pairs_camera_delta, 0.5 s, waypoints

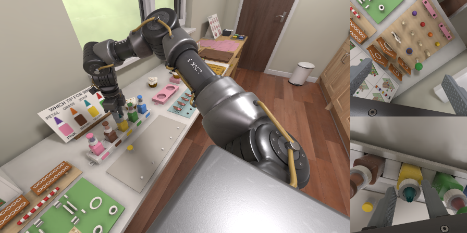R -260 3 671, 0 74 67, 0 -67 74, 40. L -490 239 64, 0 75 66, 15 65 -74, 110. Base. Camera 553, 0 -75 -67

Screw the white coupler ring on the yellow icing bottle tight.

R: position x=+0 y=+0 z=+0 rotation rx=+0.0 ry=-34.8 rz=-31.2 grip=-13 | L: position x=+0 y=+0 z=+0 rotation rx=+0.0 ry=+0.0 rz=+0.3 | base forward=+0 left=+0 turn_left=+0.0
